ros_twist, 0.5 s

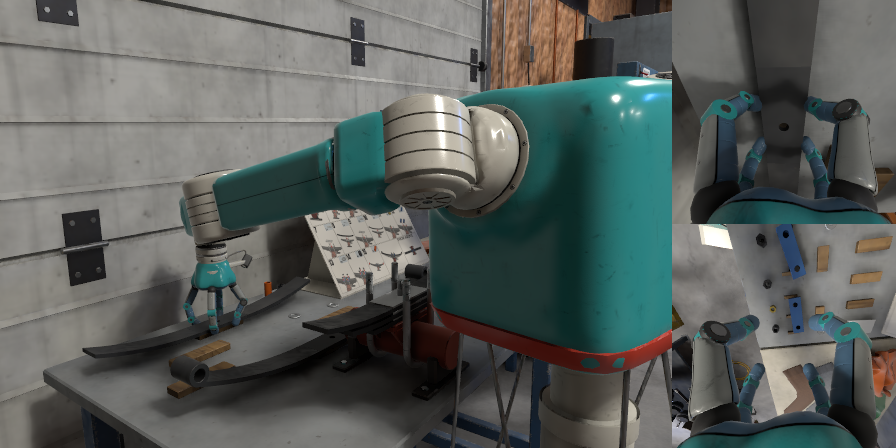R 369 -370 227, 0 1 -100, 80 -60 0, 73, tips 0 -43 123, 43 0 124, 0 43 123, -43 0 123. L 603 287 19, -1 -1 -100, -51 -86 1, 58, tips 0 35 123, 37 0 122, 0 -36 122, -35 0 123. Base. Camera -328 668 381, 79 -58 -17, -59 -80 -3

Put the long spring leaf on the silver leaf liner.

right_twist: {linear: {x: 0.001, y: 0.000, z: 0.001}, angular: {x: 0.00, y: 0.00, z: 0.00}}
right_gripper: {position: 0.073}
right_thumb: {thumb_x: 0.000, thumb_y: 0.000, thumb_z: 0.000}
right_index: {index_x: 0.000, index_y: 0.000, index_z: 0.000}
right_middle: {middle_x: 0.000, middle_y: 0.000, middle_z: 0.000}
right_ring: {ring_x: 0.000, ring_y: 0.000, ring_z: 0.000}
left_twist: {linear: {x: -0.057, y: -0.014, z: 0.046}, angular: {x: 0.00, y: 0.00, z: 0.00}}
left_gripper: {position: 0.043}
left_thumb: {thumb_x: 0.000, thumb_y: 0.000, thumb_z: 0.000}
left_index: {index_x: 0.000, index_y: 0.000, index_z: 0.000}
left_middle: {middle_x: 0.000, middle_y: 0.000, middle_z: 0.000}
left_ring: {ring_x: 0.000, ring_y: 0.000, ring_z: 0.000}
cmd_vel: {linear: {x: 0.000, y: 0.000}, angular: {z: 0.000}}
